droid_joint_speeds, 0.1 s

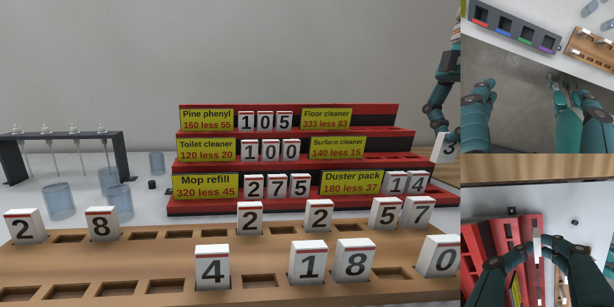R joints 93 104 -90 94 -73 82 25, 390 -527 138, -4 1 -100, -95 30 4, 7, tips 0 -12 145, 12 12 146, -12 12 146. L joints 135 96 -100 115 -61 96 -45, 361 320 295, 0 0 -100, 0 -100 0, 126, tips 0 75 145, 12 -74 147, -12 -74 147. Torso joints 471. Base. Head -21 18. Camera 195 -34 216, 89 -34 -31, -36 -93 0

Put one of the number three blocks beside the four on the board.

[-0.57, -0.09, 0.29, -0.02, -0.04, -0.28, -0.01, 1.00, 0.000, 0.000, 0.000, 0.000, 0.000, 0.000, 0.000, 0.000, 0.000, 0.00, -0.01, 0.00, 0.01, 0.00, 0.00, 0.01, 0.00, 0.000, 0.000, 0.000, 0.000, 0.000, 0.000, 0.000, 0.000, 0.000, 0.001, 0.000, 0.000, 0.00, 0.00, 0.00]
